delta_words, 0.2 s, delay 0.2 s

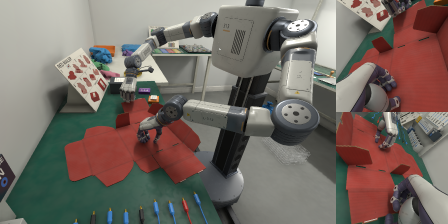R -166 452 811, -1 100 -7, -5 -7 -100, 7, tips 14 16 107, 19 31 83, 6 44 74, -10 40 66, -22 39 60. L -40 478 559, 0 100 0, 88 0 -47, 20, tips 15 -30 124, 21 -65 125, 4 -64 125, -12 -65 122, -28 -67 109. Base. Camera 496, 3 52 85, 100 -6 0

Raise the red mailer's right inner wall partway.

R right 19 up 49 near 34 tipaway 0 close 1t502501500i500500500m500500500l500500500 L right 2 down 15 near 2 tipaway 0 open 2t499501500i500499501m500499501r500500500l500500500 B500500500
